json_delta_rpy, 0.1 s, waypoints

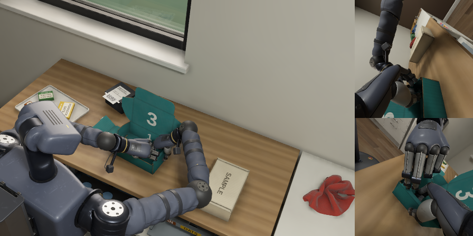R 563 -95 816, 2 -4 -100, -28 96 -4, 5, tips 15 36 124, 23 58 125, 6 55 124, -10 43 56, -22 42 51. L 505 -70 864, 57 -5 -82, -30 92 -27, 27, tips 15 -27 125, 23 -70 126, 6 -67 125, -10 -40 66, -22 -39 59. Base. Camera -409 -649 2160, 64 33 -70, 52 -85 8

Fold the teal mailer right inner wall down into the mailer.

{"right": {"position": {"x": 0.6, "y": -0.8, "z": -9.3}, "rotation": {"roll": -0.2, "pitch": 0.3, "yaw": 0.2}, "grip": 0.00, "thumb": {"thumb_x": -1.6, "thumb_y": 10.5, "thumb_z": -3.2}, "index": {"index_x": -1.5, "index_y": -8.0, "index_z": -2.8}, "middle": {"middle_x": -0.1, "middle_y": -1.3, "middle_z": -0.9}, "ring": {"ring_x": -0.1, "ring_y": -0.6, "ring_z": 1.0}, "little": {"little_x": 0.6, "little_y": -0.8, "little_z": 0.3}}, "left": {"position": {"x": 1.7, "y": 12.0, "z": -27.9}, "rotation": {"roll": 1.3, "pitch": 0.9, "yaw": 0.3}, "grip": 0.15, "thumb": {"thumb_x": -0.2, "thumb_y": 0.1, "thumb_z": -0.7}, "index": {"index_x": 1.0, "index_y": 13.0, "index_z": -2.3}, "middle": {"middle_x": 0.0, "middle_y": -0.2, "middle_z": 0.1}, "ring": {"ring_x": 0.0, "ring_y": -0.1, "ring_z": 0.0}, "little": {"little_x": 0.2, "little_y": 0.0, "little_z": 0.1}}}
